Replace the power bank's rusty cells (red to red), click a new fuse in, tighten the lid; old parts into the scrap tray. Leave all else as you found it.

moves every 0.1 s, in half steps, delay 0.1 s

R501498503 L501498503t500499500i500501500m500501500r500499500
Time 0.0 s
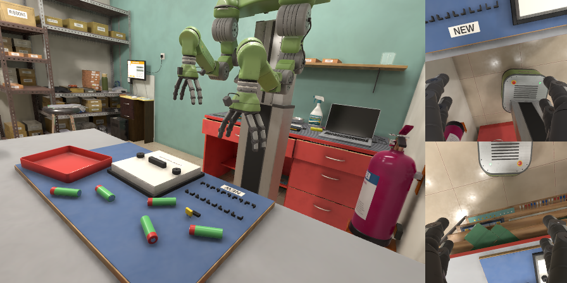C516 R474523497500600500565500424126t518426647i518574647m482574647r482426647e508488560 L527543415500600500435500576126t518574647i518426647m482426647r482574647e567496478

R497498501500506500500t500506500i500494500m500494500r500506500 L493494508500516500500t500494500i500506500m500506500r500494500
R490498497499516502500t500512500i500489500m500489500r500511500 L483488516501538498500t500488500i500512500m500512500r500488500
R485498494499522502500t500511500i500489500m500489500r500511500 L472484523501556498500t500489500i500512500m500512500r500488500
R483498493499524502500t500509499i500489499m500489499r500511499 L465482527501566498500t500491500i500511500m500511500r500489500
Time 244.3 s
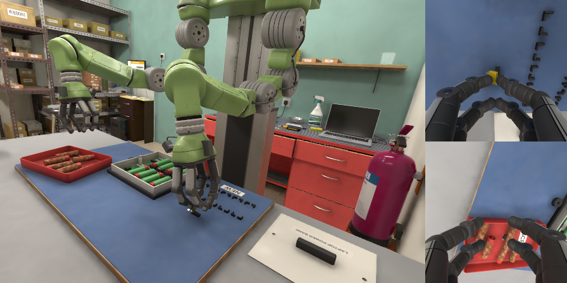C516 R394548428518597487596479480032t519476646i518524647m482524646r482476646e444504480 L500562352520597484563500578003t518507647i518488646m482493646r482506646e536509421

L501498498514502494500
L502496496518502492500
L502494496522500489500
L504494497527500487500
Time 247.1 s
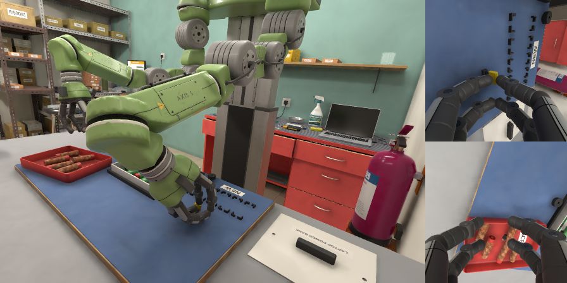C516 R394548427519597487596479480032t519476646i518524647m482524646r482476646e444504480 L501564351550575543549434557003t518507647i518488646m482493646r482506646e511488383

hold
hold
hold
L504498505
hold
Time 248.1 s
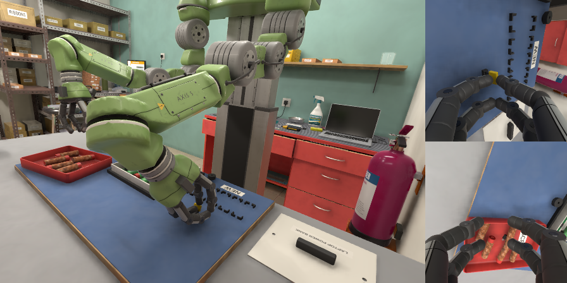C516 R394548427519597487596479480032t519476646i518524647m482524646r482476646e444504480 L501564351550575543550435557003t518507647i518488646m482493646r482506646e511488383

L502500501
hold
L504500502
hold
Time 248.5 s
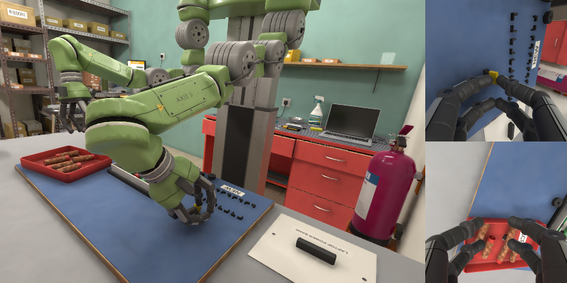C516 R394548427519597487596479480032t519476646i518524647m482524646r482476646e444504480 L501564350550575543550434557003t518507647i518488646m482493646r482506646e511489382

hold
L503498504
Lt500497498i500505498m500505498r500495498
Lt500499499i500502499m500502499r500498499
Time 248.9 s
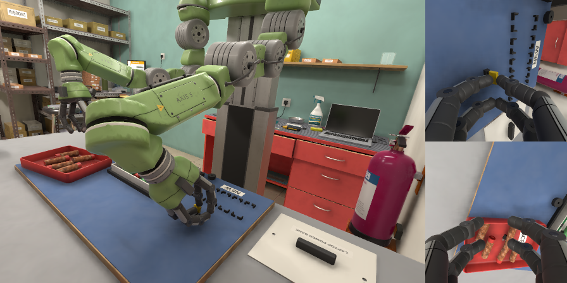C516 R394548427519597487596479480032t519476646i518524647m482524646r482476646e444504480 L501565350550575543550434557003t518507647i518488646m482493646r482506646e511489382

Lt500501500i500499500m500499500r500501500
Lt500501500i500498500
Lt500502500i500497500m500498500r500502500
Lt500503500i500497500m500497500r500503500
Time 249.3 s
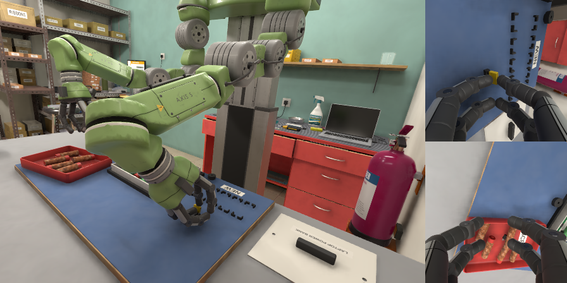C516 R394548427519597487596479480032t519476646i518524647m482524646r482476646e444504480 L501565350550575543550434557005t518508647i518487646m482492646r482507646e511489382

Lt500508500i500494500m500494500r500507500
Lt500510500i500491500m500491500r500511500
Li500491501m500492501
Lt500504500i500491502
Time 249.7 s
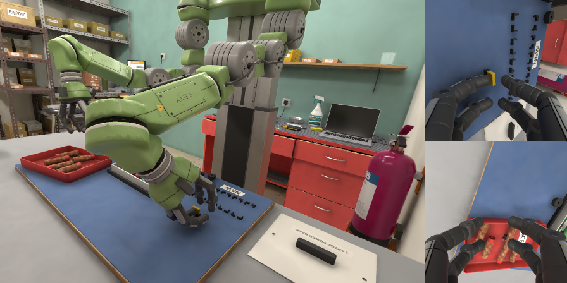C516 R394548427519597487596479480032t519476646i518524647m482524646r482476646e444504480 L501565350550575543550435557013t518513647i518484645m482488646r482511646e511489382

L503498504499500502500i500498501
L503496504495500504500
L503496506490500506500m500499500
L505494507484500509500i500501500
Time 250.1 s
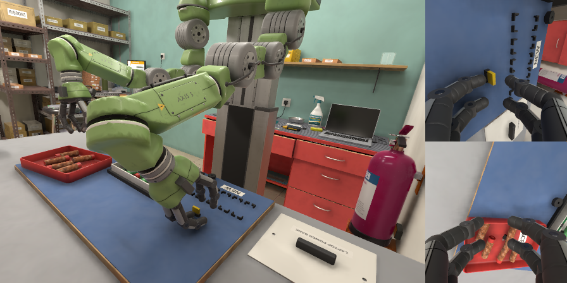C516 R394548427519597487596479480032t519476646i518524647m482524646r482476646e444504480 L500565350549576543550435557026t518519647i518478646m482482647r482518646e512489383

L505494507477500513500i500502500
L505494507471500516500i500504500e542546566
L505494507466500516500i500503500
L505496507466498516500e543544568
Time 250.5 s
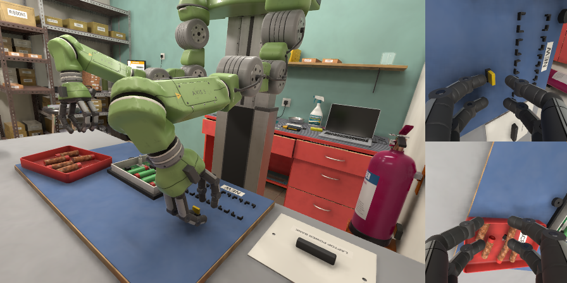C516 R394548427519597487596479480032t519476646i518524647m482524646r482476646e444504480 L501564351541587528556452567024t518519647i518479647m482481647r482519646e520496395

L504500509466498516500e540536565
L505500507466498516500e540536565
L505502507466498516500e539538562
L505502507470498513500e534536555
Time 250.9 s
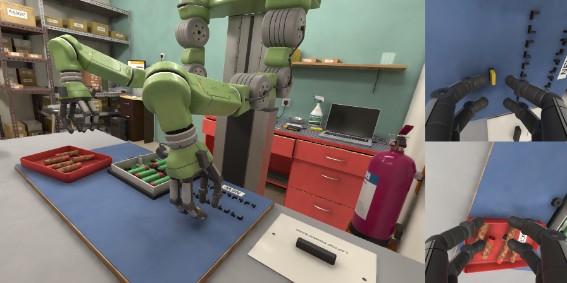C516 R394548427519597487596479480032t519476646i518524647m482524646r482476646e444504480 L501564352529595505559478577023t518519647i518481647m482481647r482519646e529505410

Re498500499 L503500506475498509500e527532542
L503500504483498507500
L504500502488498505500
hold
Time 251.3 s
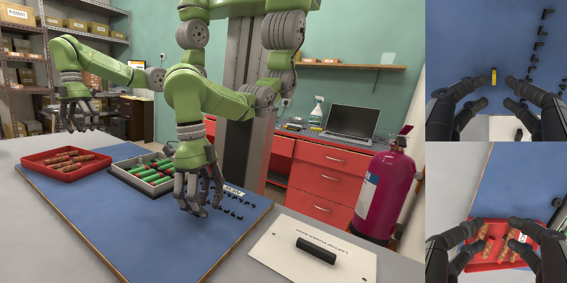C516 R394548428518597487596479480032t519476646i518524647m482524646r482476646e444504480 L501564352522597488559496580022t518519647i518481647m482481647r482519646e536512420

hold
hold
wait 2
L500500500
hold
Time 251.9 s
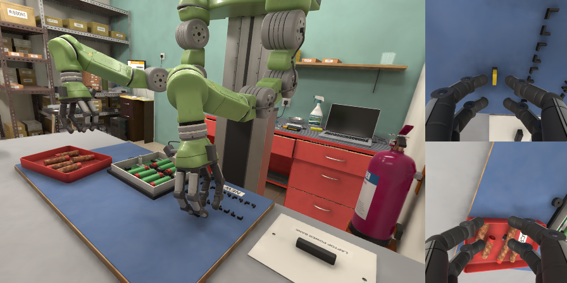C516 R394548427519597487596479480032t519476646i518524647m482524646r482476646e444504480 L501564352521597485559500581022t518519647i518481647m482481647r482519646e537513421

hold
hold
L502500501
L500502500500502500500
L500504500
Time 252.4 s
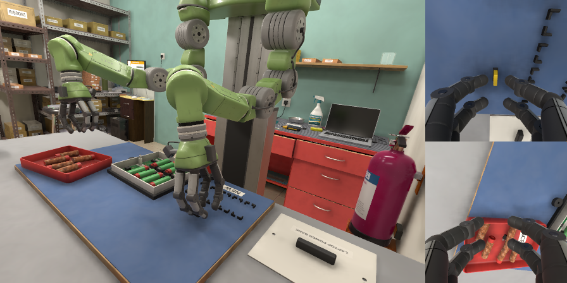C516 R394548427519597487596479480032t519476646i518524647m482524646r482476646e444504480 L501564352521597485559500581022t518519647i518481647m482481647r482519646e536513421

L500504500
hold
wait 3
Lt500497500i500503500m500503500r500498501
Lt500495500i500505500m500505500r500496501
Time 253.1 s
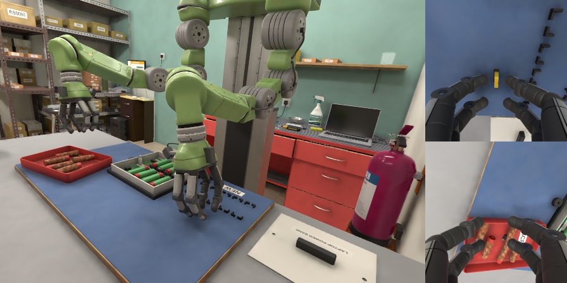C516 R394548427519597487596479480032t519476646i518524647m482524646r482476646e444504480 L501565352521597485559500580022t518519647i518481647m482481647r482519646e536513421

L502498501t500495500i500505500m500505500
Lt500495500i500505500m500505500r500494500
Lt500495500i500505500m500505500r500494500
Lt500495500i500505500m500505500r500494500
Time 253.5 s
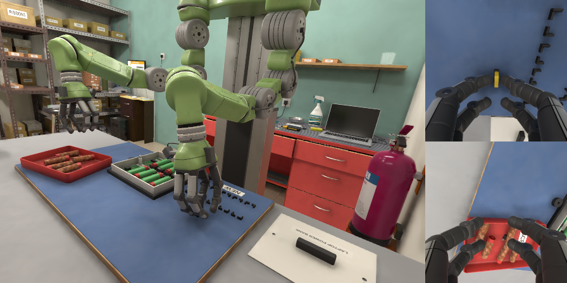C516 R394548427519597487596479480032t519476646i518524647m482524646r482476646e444504480 L501565352521597485559500580012t518514647i518486647m482486647r482515647e536513421

Lt500495500i500505500m500505500r500494500
Lt500495500i500505500m500506500r500494500
Lt500499500i500501500m500506500r500494500
Lt500494497i500510496m500509496r500491496
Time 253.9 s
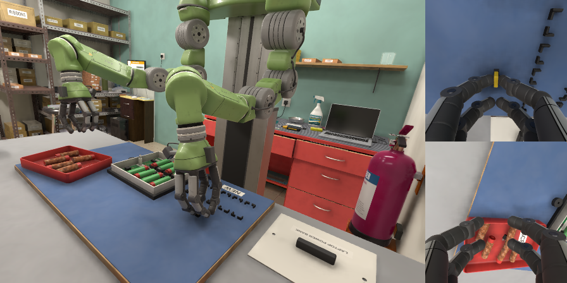C516 R394548427519597487596479480032t519476646i518524647m482524646r482476646e444504480 L501565352521597485559500580003t518509647i518490647m482492647r482508647e536513421

Lt500482490i500528484m500525485r500475484
Lt500471481i500540470m500538470r500462469
Lt500469479i500542467m500540467r500460466
Li500542467r500460467
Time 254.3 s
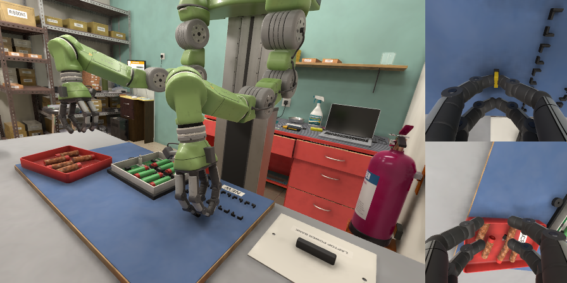C516 R394548427519597487596479480032t519476646i518524647m482524646r482476646e444504480 L501565352521597485559500580000t518507646i518492646m482495645r482504645e536513421

Li500542468m500539469r500460468
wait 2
L502496501
L502494501
L502490501
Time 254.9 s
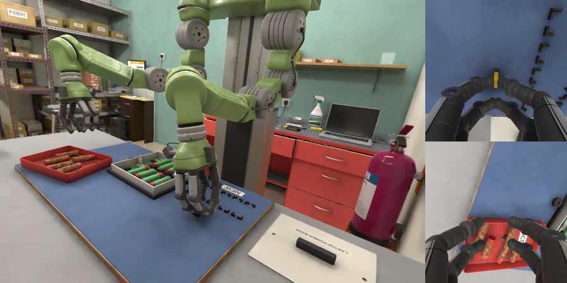C516 R394548427519597487596479480032t519476646i518524647m482524646r482476646e444504480 L501565351521597485559500580000t518507646i518492646m482495645r482504645e536513421

L502488501
L502484501
L501480503
L501474503
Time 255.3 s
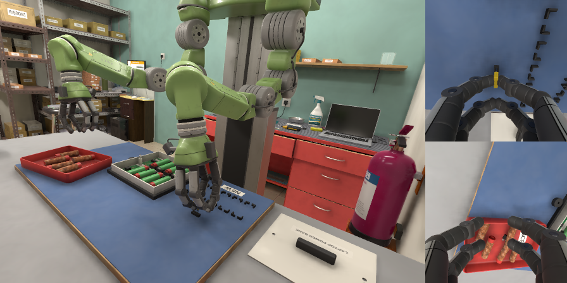C516 R394548427519597487596479480032t519476646i518524647m482524646r482476646e444504480 L501562351521597485559500580000t518507646i518492646m482495645r482504645e536512421

L504472502
L502482501
L502494501
hold
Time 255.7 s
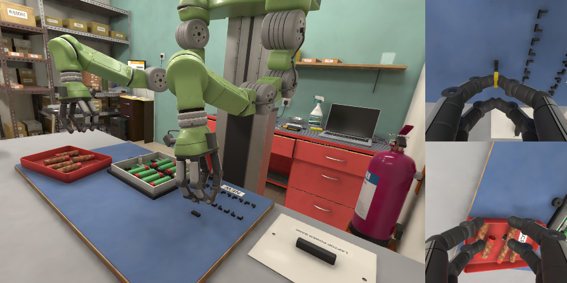C516 R394548427519597487596479480032t519476646i518524647m482524646r482476646e444504480 L501558352521597485560500580000t518507646i518492646m482495645r482504645e536510421

hold
L496478512
L488460526
L474466548
L460484569
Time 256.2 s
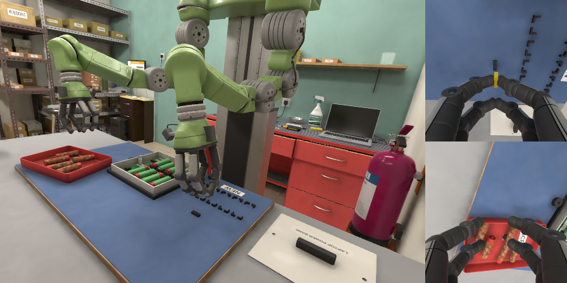C516 R394548427519597487596479480032t519476646i518524647m482524646r482476646e444504480 L499554354521597485560500580000t518507646i518492646m482495645r482504645e536508421

L451494583
L449498586
L449500586
L451500587
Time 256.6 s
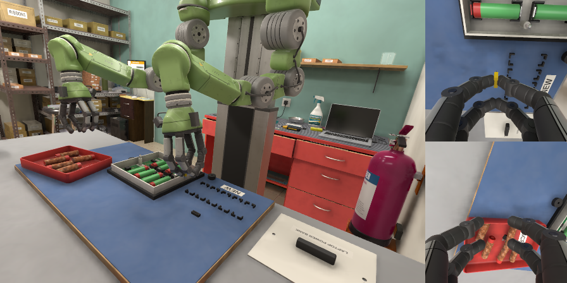C516 R394548428519597487596479480032t519476646i518524647m482524646r482476646e444504480 L489551370521596484560500580000t518507646i518492646m482495645r482504645e535505428

L451500587
L450500589
L448500588502502501500
L448500588
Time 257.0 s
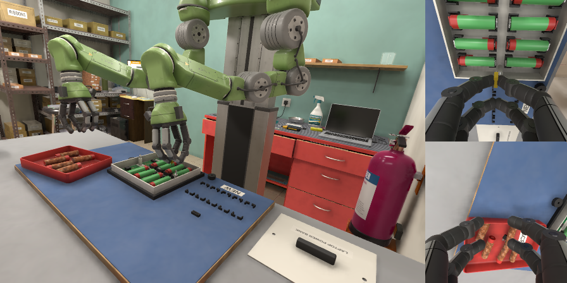C516 R394548427519597487596479480032t519476646i518524647m482524646r482476646e444504480 L478552389521596484560500580000t518507646i518492646m482495645r482504645e534501433

L450498589
L452500585
L456504578
L461512568
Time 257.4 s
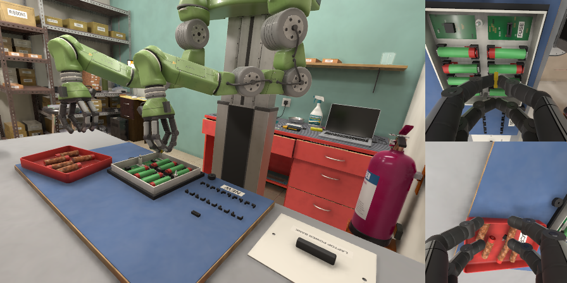C516 R394548428519597487596479480032t519476646i518524647m482524646r482476646e444504480 L467552408521596484560500580000t518507646i518492646m482495645r482504645e528498437

L476524544
L489532521
L498522508
hold
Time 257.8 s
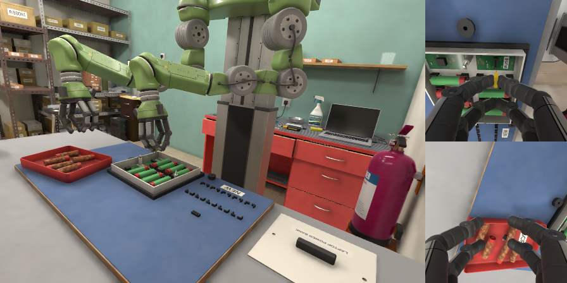C516 R394548428519597487596479480032t519476646i518524647m482524646r482476646e444504480 L461556418521596484560500580000t518507646i518492646m482495645r482504645e524498440

hold
hold
L502500501
hold
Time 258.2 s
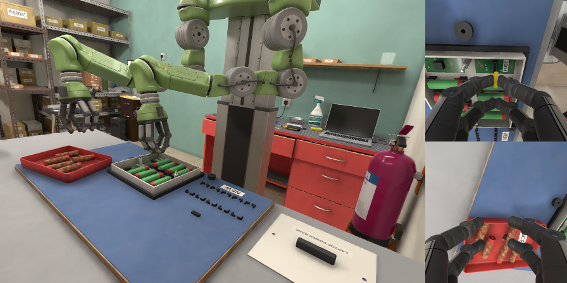C516 R394548428519597487596479480032t519476646i518524647m482524646r482476646e444504480 L461557418521597485560500580000t518507646i518492646m482495645r482504645e524499440

L500504500
L498512499
Re498498499 L498518499e496520500
L502518501
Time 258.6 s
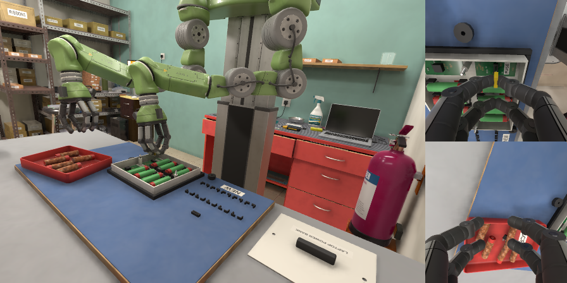C516 R394548428519597487596479480032t519476646i518524647m482524646r482476646e444504480 L460559418521597485560500580000t518507646i518492646m482495645r482504645e523499440

L502514501
L502508501
L501506503
L501504503500502500500
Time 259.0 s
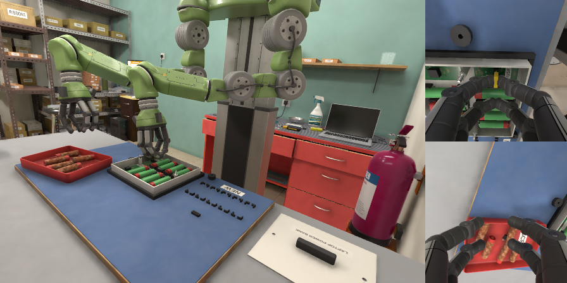C516 R394548428519597487596479480032t519476646i518524647m482524646r482476646e444504480 L460562418521597485560500580000t518507646i518492646m482495645r482504645e523502439

L503500499500500500500
L507500495500496500500
L510502494
L505502498
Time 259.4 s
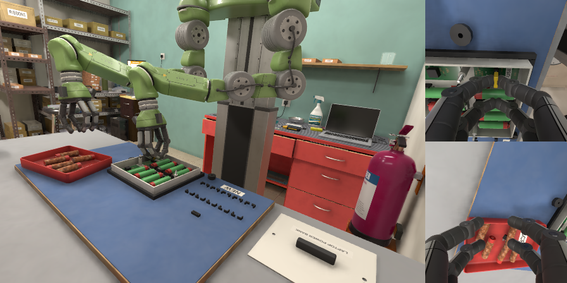C516 R394548428519597487596479480032t519476646i518524647m482524646r482476646e444504480 L460563418521597485560500580000t518506646i518492646m482495645r482504645e523502439

L502502501
L501502503500502500500
L501502503
L501502503
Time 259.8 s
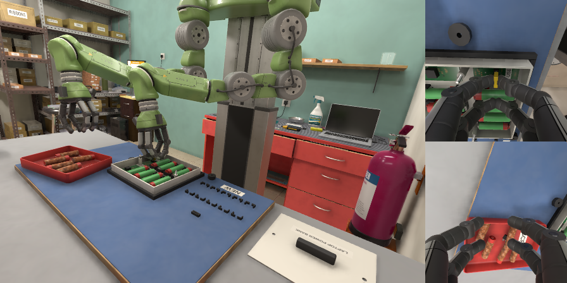C516 R394548428519597487596479480032t519476646i518524647m482524646r482476646e444504480 L460563418521597485560500580000t518506645i518492646m482495645r482504645e523503439

L502502501
hold
hold
Lt500484492i500525487m500523487r500477487
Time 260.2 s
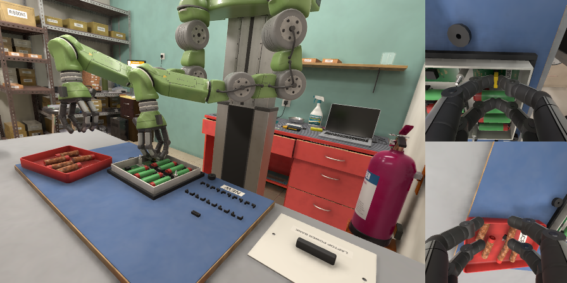C516 R394548428519597487596479480032t519476646i518524647m482524646r482476646e444504480 L460564418521597485560500580000t518506645i518492646m482495645r482504645e523503439

Lt500501500i500501500m500501500r500499500
Li500499500m500499500r500501500
Lt500501500i500499500m500499500
Lt500501499i500498499m500499499r500501499
Lt500502499i500498499m500498499r500502499
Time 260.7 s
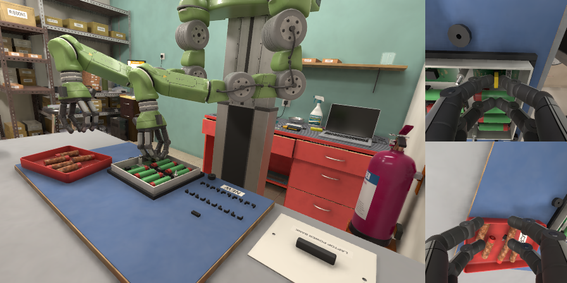C516 R394548428519597487596479480032t519476646i518524647m482524646r482476646e444504480 L460564418521597485560500580003t518509646i518490647m482493646r482507646e523503439

Lt500508500i500492500m500491500r500509500
Lt500509501r500509501
Lt500506501i500495501m500492501r500508501
Lr500505501
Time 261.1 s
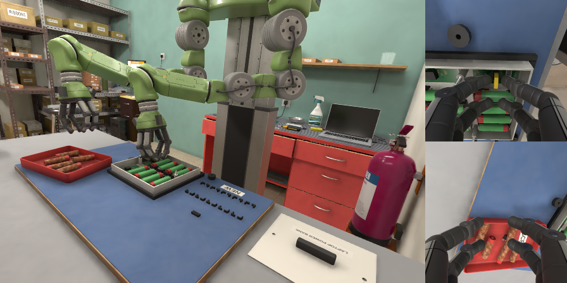C516 R394548428519597487596479480032t519476646i518524647m482524646r482476646e444504480 L460564418521597485560500580012t518514646i518486646m482489645r482511646e523503439

L502496501i500498500r500504500
L502490501r500504500
L503480499i500499500r500502500
L504472497r500500501
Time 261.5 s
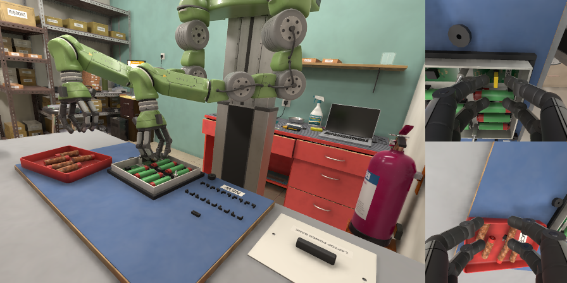C516 R394548428519597487596479480032t519476646i518524647m482524646r482476646e444504480 L460563418521597485560500580019t518518646i518483646m482483646r482518646e523502439

L504474497r500499500
Lr500499500
hold
hold
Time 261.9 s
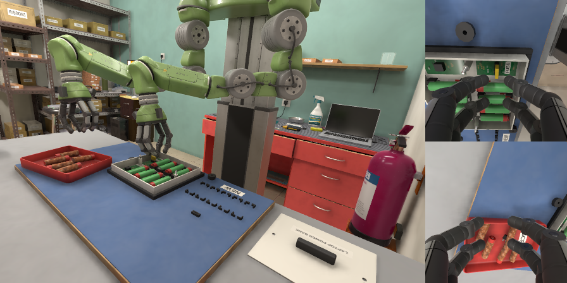C516 R394548428519597487596479480032t519476646i518524647m482524646r482476646e444504480 L460558418521597485560500580020t518518647i518482647m482483646r482518647e523500439

hold
L504494502t500497500i500503500m500502500r500497500
L504492502t500495500i500505500m500504500r500495500
Li500505500
L502500501t500495500i500505500m500504500r500495500
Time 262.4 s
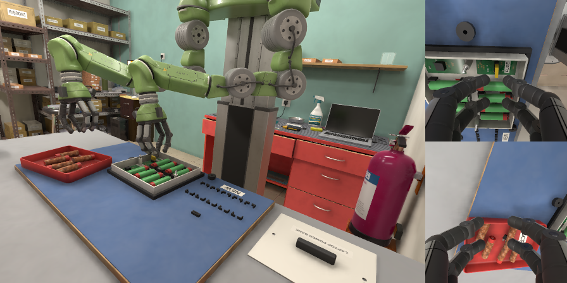C516 R394548428519597487596479480032t519476646i518524647m482524646r482476646e444504480 L460558418521597485560500580015t518515647i518484647m482484646r482516647e523500439

L502502501t500495500i500505500m500504500r500495500
L502506501t500495500i500505500m500504500r500495500
L502508501t500495500i500505500m500504500r500495500
L503510499t500495500i500505500m500505500r500495500
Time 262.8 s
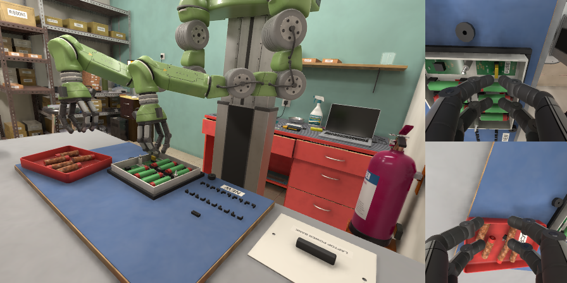C516 R394548428519597487596479480032t519476646i518524647m482524646r482476646e444504480 L460559418521597485560500580004t518509647i518490647m482489646r482510647e523500439

L504510500t500496500i500505500m500505500r500495500
L506512501m500505500
L506512501t500496498i500506497m500504498r500495498
L506514501t500493497i500510495m500509496r500490495
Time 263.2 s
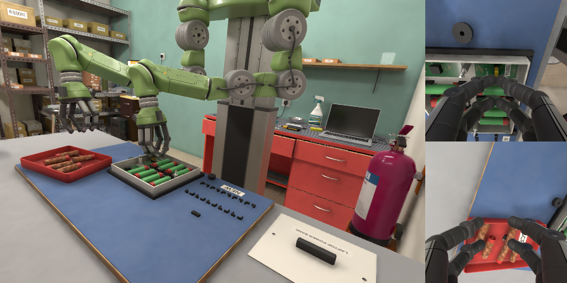C516 R394548428519597487596479480032t519476646i518524647m482524646r482476646e444504480 L460561418521597485560500580000t518506647i518493647m482493647r482506647e524501439

hold
hold
hold
hold
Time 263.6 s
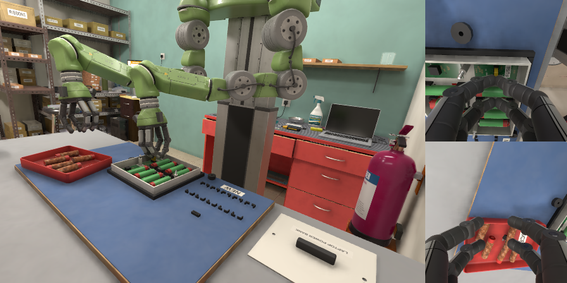C516 R394548428519597487596479480032t519476646i518524647m482524646r482476646e444504480 L460562418520597485560500580000t518504646i518493647m482493647r482505646e524502439

L504500500
L502490501
L502478501
L501466498500504500500i500511496m500509496r500491496
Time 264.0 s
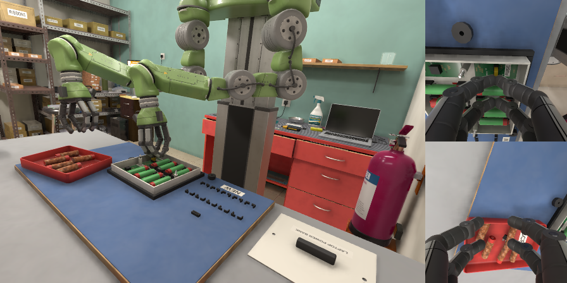C516 R394548427519597487596479480032t519476646i518524647m482524646r482476646e444504480 L460560418521597485560500580000t518505647i518493647m482493647r482505646e524501439

L502466488503522504500t500493497i500513495m500510495r500489495
L503474474505544507500t500492496i500514494m500512494r500488494
L500486466507556508500t500491495i500515493m500513494r500487493
L500494462510562507500t500490495i500516492m500514493r500485493
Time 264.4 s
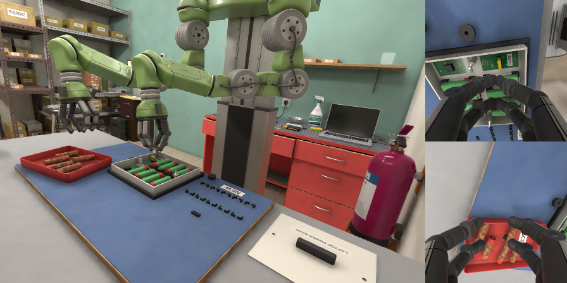C516 R394548428519597487596479480032t519476646i518524647m482524646r482476646e444504480 L460554414514598484576500565000t518505647i518494647m482494646r482505646e526500439

L499500459511568506500t500489494i500517491m500515492r500484492
L499502456513572505500t500488494i500519490m500516492r500483491
L498502453514574503500t500495498i500509496m500507497r500493497
L498502453515574501500t500498499i500505498m500503499r500496498
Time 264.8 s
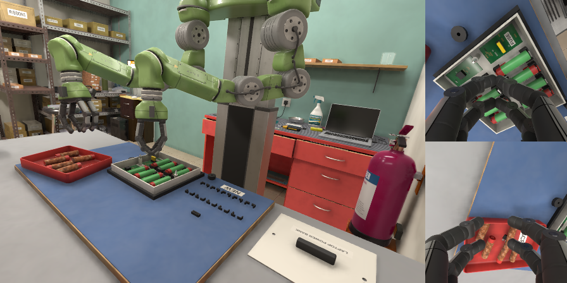C516 R394548428519597487596479480032t519476646i518524647m482524646r482476646e444504480 L459554405502599489598500520000t518505646i518494647m482494646r482505646e529506436

L497502455513574500500r500497498
L498502458513572498500t500498498i500504498m500503498
L498504462511564497500
L497508467510552499500
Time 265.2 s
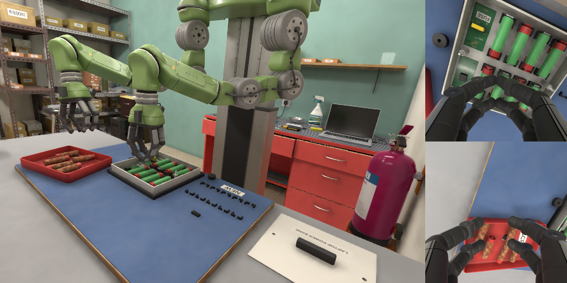C516 R394548427519597487596479480032t519476646i518524647m482524646r482476646e444504480 L457555396500600500594500467000t518506646i518494647m482493646r482506646e526507431

L498518474508542498500
L501528480505534496500i500504498
L501526489501520498500
L502518496
